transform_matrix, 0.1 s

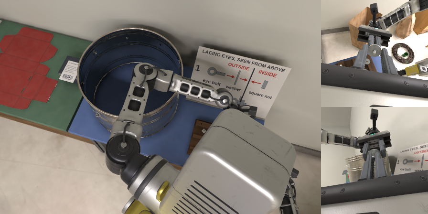R 413 -85 216, 11 86 50, 99 -12 0, 6. L 416 -63 231, -10 -86 -50, -99 12 0, 31. Base. Camera -7 46 1117, 32 25 -91, 64 -77 1
right matrix: -0.058 0.993 0.105 0.413 -0.498 -0.120 0.859 -0.085 0.865 -0.003 0.502 0.216; gripper: 0.006
left matrix: -0.062 -0.993 -0.104 0.416 -0.496 0.121 -0.860 -0.063 0.866 -0.002 -0.499 0.231; gripper: 0.031
base: 0.000 0.000 0.000

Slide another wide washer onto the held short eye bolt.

right matrix: -0.058 0.993 0.106 0.413 -0.498 -0.120 0.859 -0.085 0.865 -0.003 0.501 0.216; gripper: 0.000
left matrix: -0.062 -0.993 -0.104 0.416 -0.495 0.121 -0.861 -0.063 0.867 -0.002 -0.499 0.231; gripper: 0.045
